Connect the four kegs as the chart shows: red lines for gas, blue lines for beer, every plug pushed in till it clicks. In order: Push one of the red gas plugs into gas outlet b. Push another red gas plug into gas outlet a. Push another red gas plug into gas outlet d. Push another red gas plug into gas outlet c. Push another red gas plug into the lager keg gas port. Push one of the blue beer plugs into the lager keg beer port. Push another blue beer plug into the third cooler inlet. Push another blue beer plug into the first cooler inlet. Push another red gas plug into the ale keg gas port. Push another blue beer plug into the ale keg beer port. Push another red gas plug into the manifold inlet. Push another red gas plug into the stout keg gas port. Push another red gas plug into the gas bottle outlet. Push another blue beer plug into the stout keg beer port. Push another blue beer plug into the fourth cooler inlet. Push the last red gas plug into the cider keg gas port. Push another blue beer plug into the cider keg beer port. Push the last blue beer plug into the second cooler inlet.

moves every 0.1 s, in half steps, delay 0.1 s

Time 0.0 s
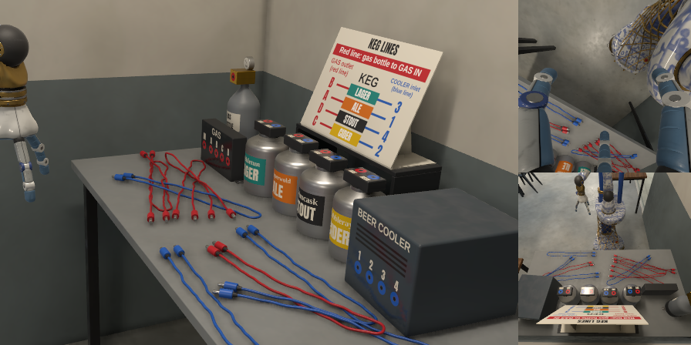C519 R395616547499600500440500580142t500418647i571541647m429541647e319530563

hold
R500498500t500506500i495497500m505497500
R500494500t500512500i490494500m510494500
Rt500511500i490494500m510494500
Rt500509499i491495499m509495499
Rt500506500i491495500m509495500
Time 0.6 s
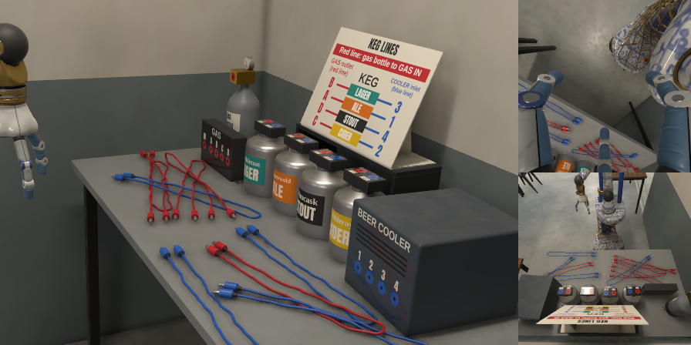C519 R395615547499600500440500580126t500429647i561535647m439535647e319530563

Rt500505500i490495500m510495500
Rt500506500i490494500m510494500
Rt500507500i490494500m510494500
Rt500508500i490494500m510494500 B504502499
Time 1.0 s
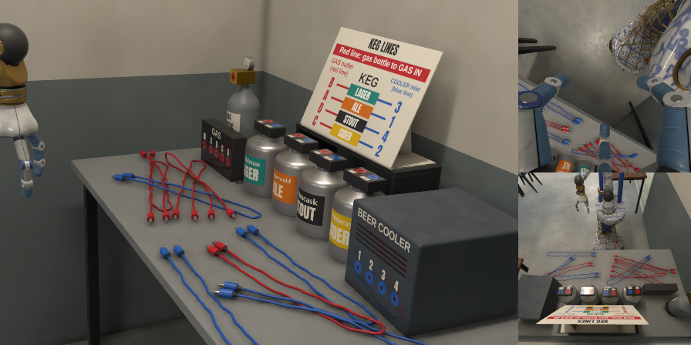C519 R395615547499600500440500580104t500437647i550529647m450529647e319530563

Rt500508500i490494500m510494500 B511505497
Rt500508500i490494500m510494500 B519508494
Rt500508500i490494500m510494500 B526511492
Rt500508500i489494500m511494500 B533514490
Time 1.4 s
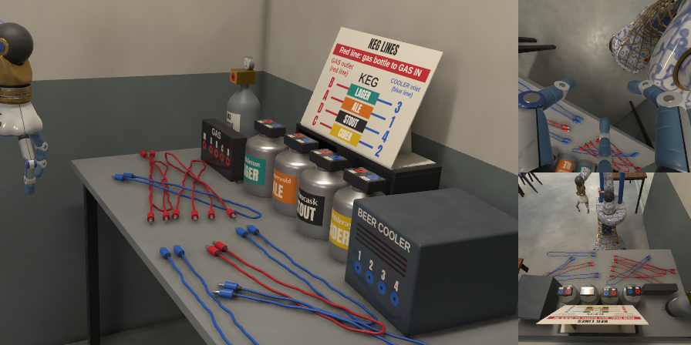C519 R397615551499600500441500580079t500446647i538522647m462522647e321530567

Rt500511500i489494500m511494500 B539517488
Rt500512500i489494500m511494500 B544519487
Rt500512500i489494500m511494500 B548520486
Rt500512500i491494500m507496500 B551521485
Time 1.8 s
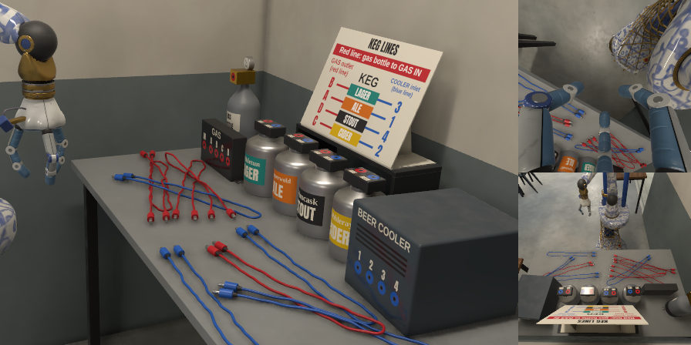C519 R405615563499600500443500582051t500459647i526515647m474515647e329530582

Rt500513500i495497500m505497500 B552522484
Rt500513500i497498500m504498500 B553522484
Rt500502499i497498499m503498499 B552522484
Rt500508497i487493494m513492494 B550521485
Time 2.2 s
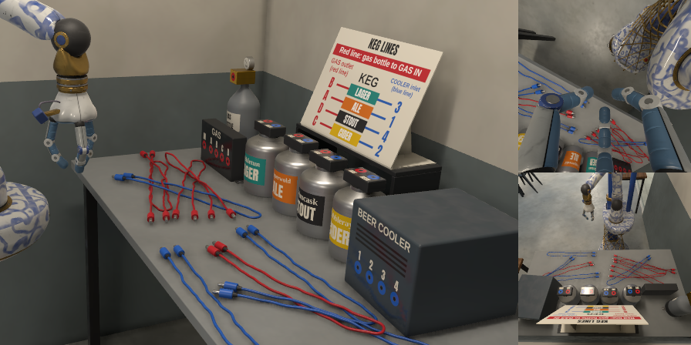C519 R417615579499600500447500585029t500475647i518510647m482511647e342530601

Rt500504500i499500500m501499500 B546520486
Rt500506498i494497497m506497497 B543518487
Rt500513495i487492492m513492492 B537516489
Rt500499501i502501501m498501501 B531513491
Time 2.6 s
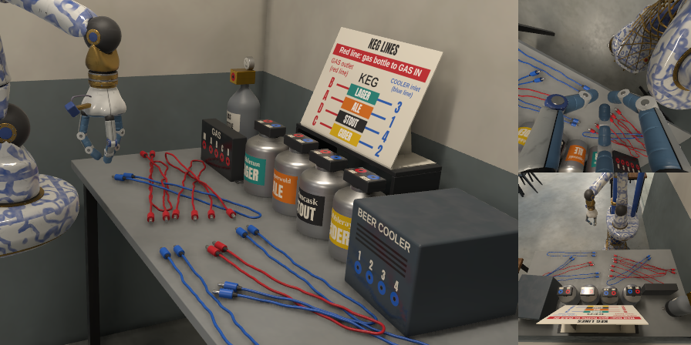C519 R427615591499600500450500587015t500480646i512507645m488507645e355530618

Rt500497503i509505504m492505504 B523510493
Ri510507505 B516507495
Rt500498501 B509504498
hold
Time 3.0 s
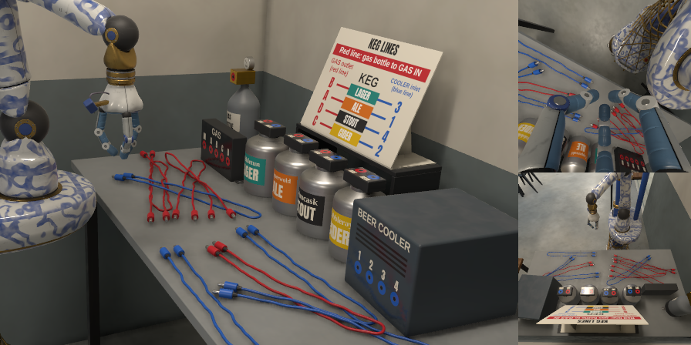C519 R435615600499600500453500588018t500482646i515508646m486508646e361530627

hold
hold
hold
R508504512
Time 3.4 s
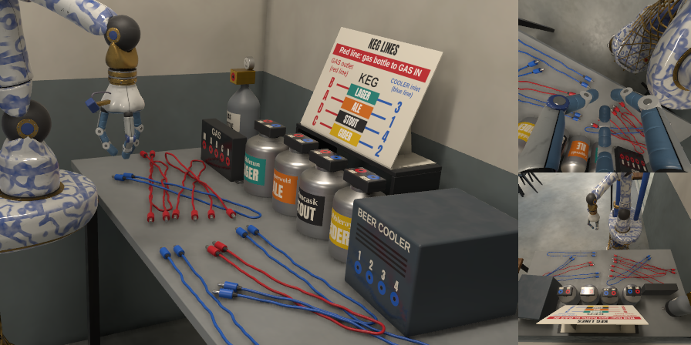C519 R435615601499600500453500588022t500481646i516509647m484510646e362530628

R519510526498498500500
R537520550495494497500
R552530574493490496500
R561538590491488496500
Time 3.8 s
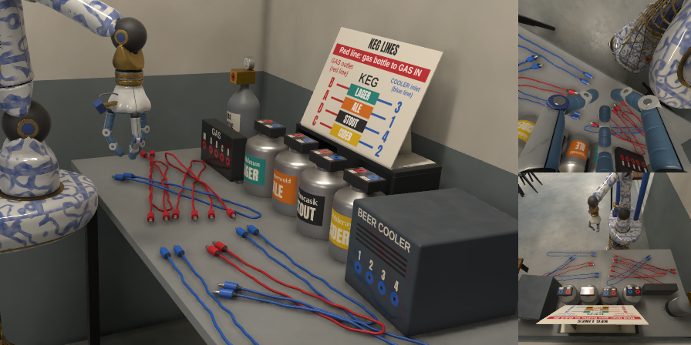C519 R439618606500600498451502587022t500481646i516510647m484510646e365530629

R568540597487486495500
R568542599485484493500
R567542601485482493500
R569542602485482493500
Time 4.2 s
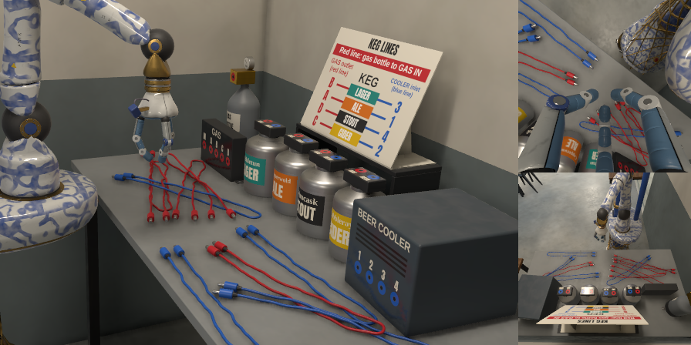C519 R453626625503599488443511581022t500481646i516510647m484510646e377529636

R569542602483482494500
R567542601483480494500
R569544602483480494500
R572542600484482497500
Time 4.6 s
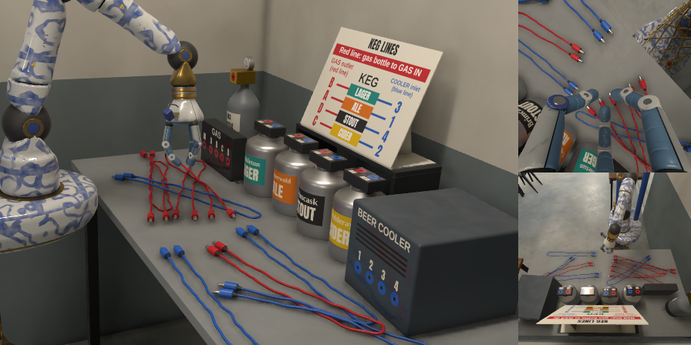C519 R467635646508597476433523571022t500481646i516510647m484510646e393533649

R574542601484484497500
R574542597486486497500
R572544590489486496500e559564579
R561550571491490496500
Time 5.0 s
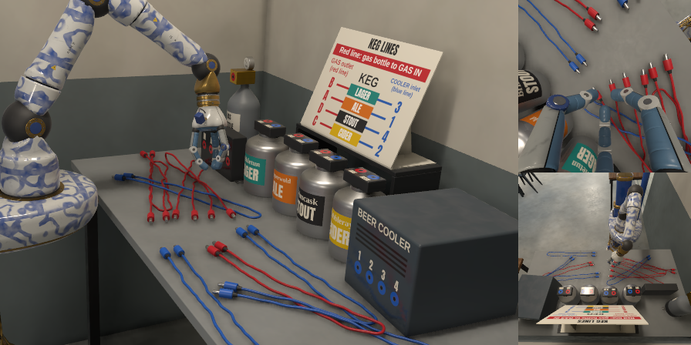C519 R483643666512593466426531560022t500481646i516510647m484510646e408543666

R543554551495494497500
R523546525498496498500
R509534508
R502518500
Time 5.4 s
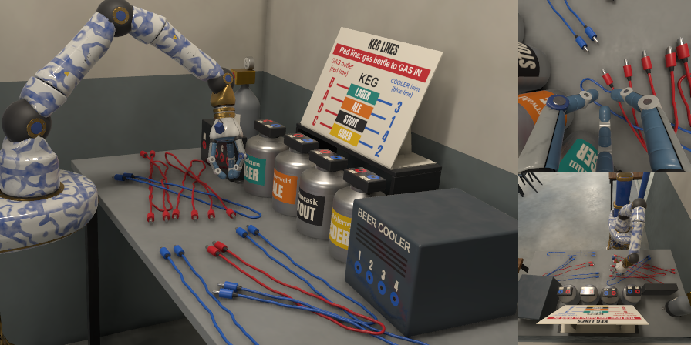C519 R492653677515591462423535554022t500481646i516510647m484510646e417554677

hold
R500500500500500500500
hold
hold
R500512498
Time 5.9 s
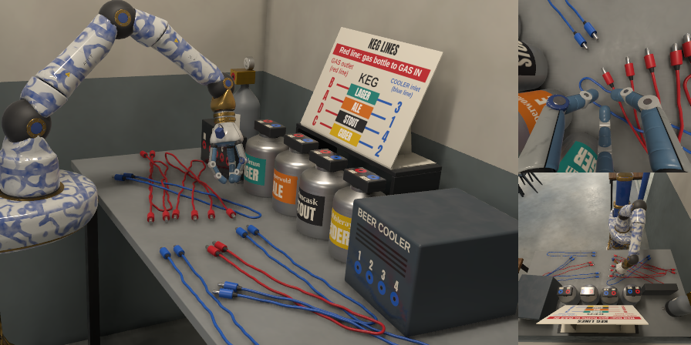C519 R492656677516591462423535554022t500481646i516510647m484510646e418555677

R498526498
R499548496
R497560495500498500500
R499562496
